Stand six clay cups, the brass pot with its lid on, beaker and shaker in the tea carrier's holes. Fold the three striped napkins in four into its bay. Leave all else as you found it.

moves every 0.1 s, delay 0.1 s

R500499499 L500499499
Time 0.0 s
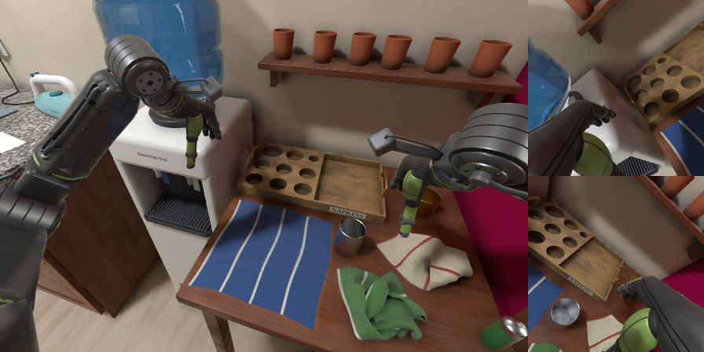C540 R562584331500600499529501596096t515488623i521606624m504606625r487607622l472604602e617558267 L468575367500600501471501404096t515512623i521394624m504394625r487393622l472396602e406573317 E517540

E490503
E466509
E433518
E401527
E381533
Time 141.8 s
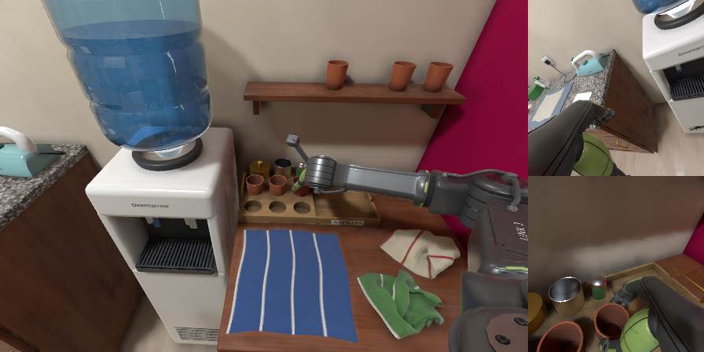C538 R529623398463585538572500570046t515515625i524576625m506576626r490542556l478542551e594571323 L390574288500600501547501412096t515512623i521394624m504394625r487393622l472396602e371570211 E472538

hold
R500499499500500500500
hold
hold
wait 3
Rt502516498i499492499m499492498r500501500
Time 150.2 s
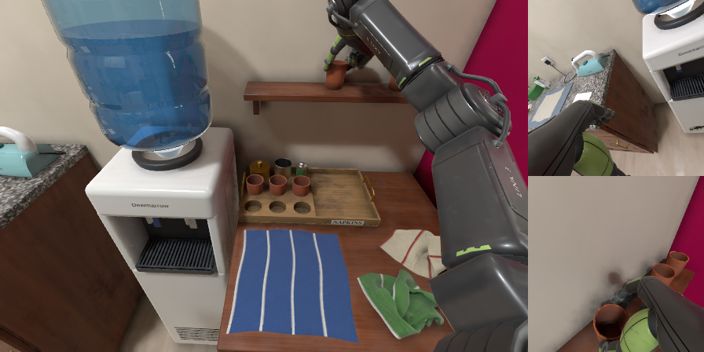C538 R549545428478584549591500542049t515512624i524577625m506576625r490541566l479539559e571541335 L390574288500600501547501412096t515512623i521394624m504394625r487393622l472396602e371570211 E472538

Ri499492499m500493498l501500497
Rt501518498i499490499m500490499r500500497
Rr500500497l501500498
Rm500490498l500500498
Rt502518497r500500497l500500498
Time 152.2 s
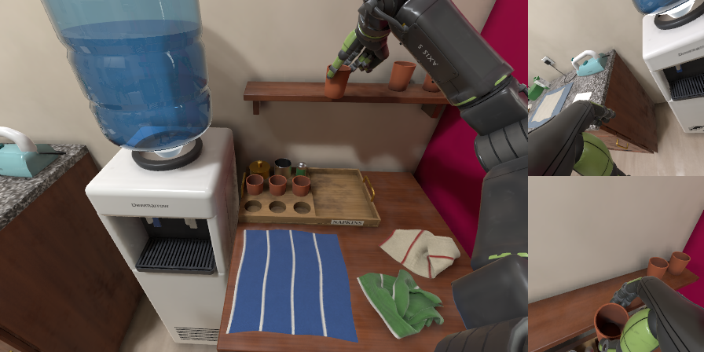C538 R542543400462585537568499573047t515514624i524576625m507576625r490542556l478542551e593547325 L390574288500600501547501412096t515512623i521394624m504394625r487393622l472396602e371570211 E472538

R481516479499492500500
R478522483500495500500
R476525486500497500500
R475526487499497500500
R474526487500497500500
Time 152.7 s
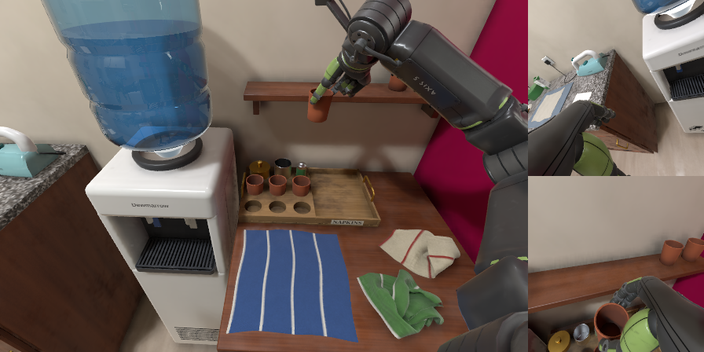C538 R530555391459585532561500579047t515514624i524576625m507576625r490542556l478542551e595551323 L390574288500600501547501412096t515512623i521394624m504394625r487393622l472396602e371570211 E472538

R474526486500497500500
R475526486500497500500
R475526487500497500500
R475526487500497500500
R475527487499497500500
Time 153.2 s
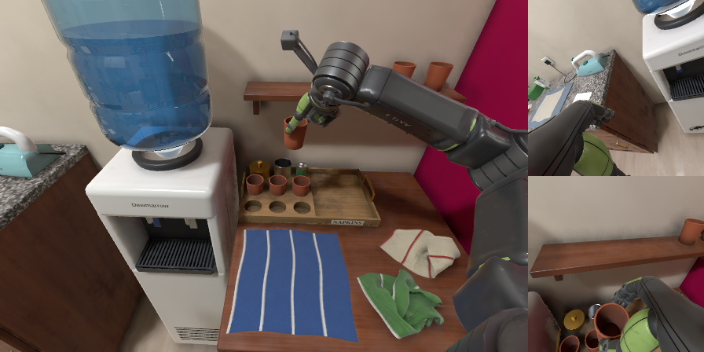C538 R517570384457585530557500582047t515514624i524576625m507576625r490542556l478542551e592555326 L390574288500600501547501412096t515512623i521394624m504394625r487393622l472396602e371570211 E472538

R475527488
R476527491500501500500
R476528493500503500500
R477530496500507501500
R478531499500511500500
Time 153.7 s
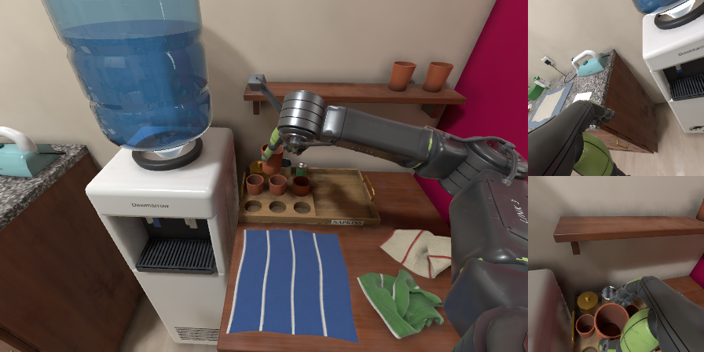C538 R503586380458585531560500580047t515514624i524576625m507576625r490542556l478542551e582561332 L390574288500600501547501412096t515512623i521394624m504394625r487393622l472396602e371570211 E472538

R479531501500513500500
R480531502501513500500e466510512
R483530502501511500500e472505509
R488526502500508500500e478504506
R493524500500505500500e486506503
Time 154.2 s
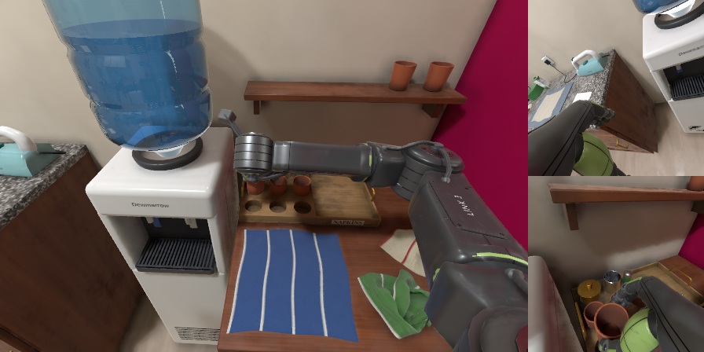C538 R494603382465585540575500566047t515514624i524576625m507576625r490542556l478542551e567565337 L390574288500600501547501412096t515512623i521394624m504394625r487393622l472396602e372570211 E472538

R497523500
R499519500500501500500
R500515499
R501510499
R501507499
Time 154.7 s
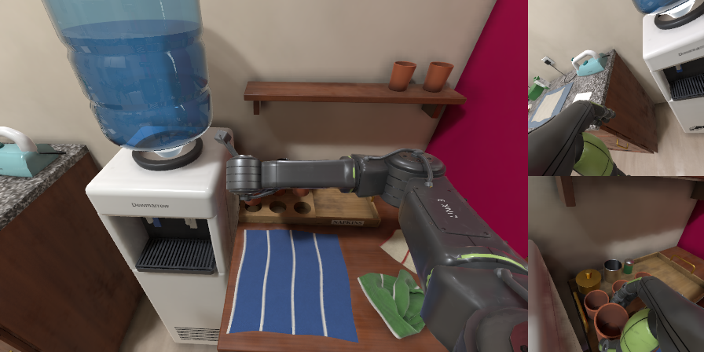C538 R493613382467585540577500564047t515514624i524576625m507576625r490542556l478542551e565569337 L390574288500600501547501412096t515512623i521394624m504394625r487393622l472396602e371570211 E472538

hold
hold
hold
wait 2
R502498501
hold
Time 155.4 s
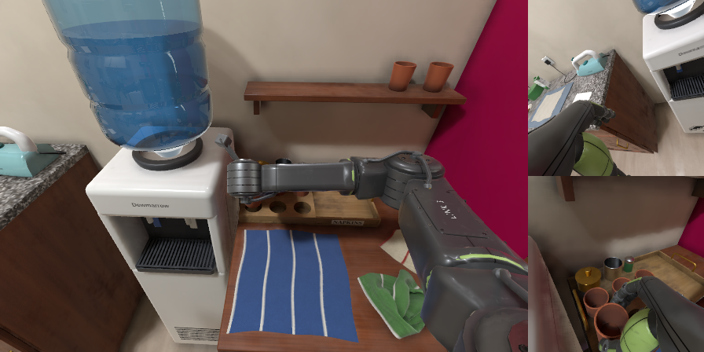C538 R493614382466585540577500564047t515514624i524576625m507576625r490542556l478542551e565570337 L390574288500600501547501412096t515512623i521394624m504394625r487393622l472396602e371570211 E472538

hold
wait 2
R501500498
R501502497
R501503498
R501503499
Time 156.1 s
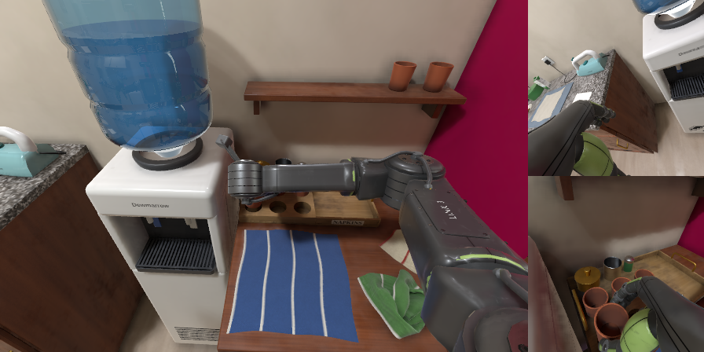C538 R493614382466585540577500564047t515514624i524576625m507576625r490542556l478542551e565570337 L390574288500600501547501412096t515512623i521394624m504394625r487393622l472396602e371570211 E472538

R501504499
R501504499
R501504499
R501504499
R501505499
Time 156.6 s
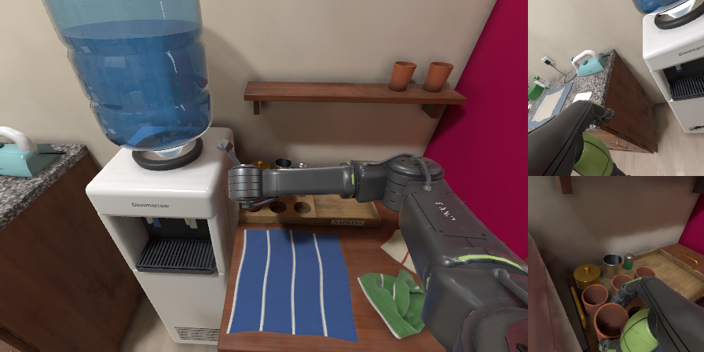C538 R493617381466585540577500564047t515514624i524576625m507576625r490542556l478542551e565571337 L390574288500600501547501412096t515512623i521394624m504394625r487393622l472396602e371570211 E472538

R501504499
R501504499
R500504499
R500504499
R501504500
